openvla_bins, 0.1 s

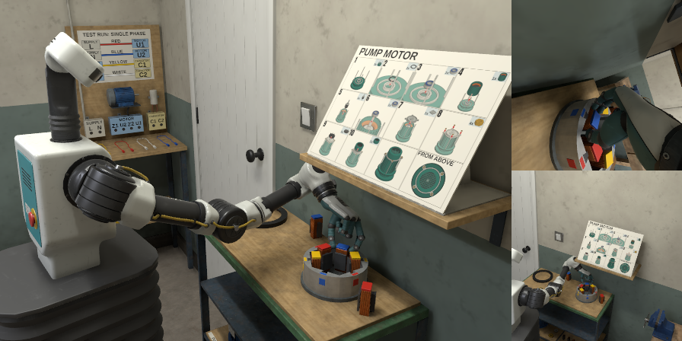R 241 208 1200, -12 99 -5, 85 8 -52, 40, tips 15 19 124, 24 74 125, 6 74 126, -10 42 62, -22 40 56. Base. Camera 693, -1 -94 -33

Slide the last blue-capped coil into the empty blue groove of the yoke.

127 122 130 132 115 127 111 128 128 128 128 128 128 128 128 128 128 128 128 128 128 129 128 128 128
